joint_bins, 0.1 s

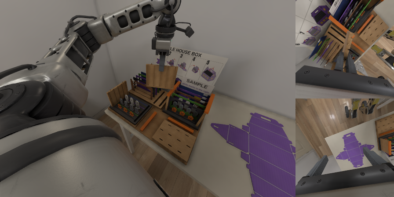R joints -8 131 35 99 -45 103 -150, 342 -316 427, 0 0 -100, 0 100 0, 110. L joints 99 57 -79 99 -82 107 -15, 438 288 271, 0 0 -100, -85 -52 0, 9. Torso joints 427. Base. Head 43 45. Camera 99 56 482, 52 48 -71, 68 -73 0

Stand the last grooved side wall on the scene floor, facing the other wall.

128 128 128 128 128 128 128 255 127 132 130 134 129 130 103 1 128 128 128 128 128 128
